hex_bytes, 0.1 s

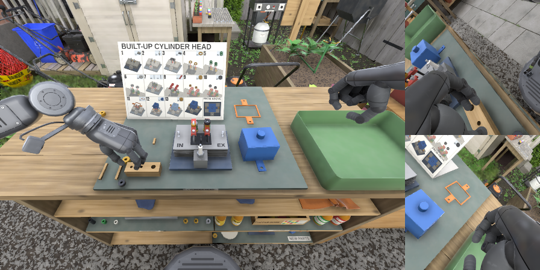R 325 250 300, 1 100 0, -26 0 97, 9, tips 17 29 107, 18 64 108, 6 44 74, -10 40 66, -21 39 59. L -209 399 265, 0 100 0, -99 0 13, 32, tips 16 -23 124, 24 -70 125, 6 -71 125, -9 -40 66, -22 -39 60. Base. Head 0 45. Camera 498, 0 73 68, 100 0 0

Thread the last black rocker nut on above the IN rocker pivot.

800800800800800800E7780080080080080080080080080080080080080080080085787F87580280778EAAB800800800800800800800800800800800800800800800800800800800800
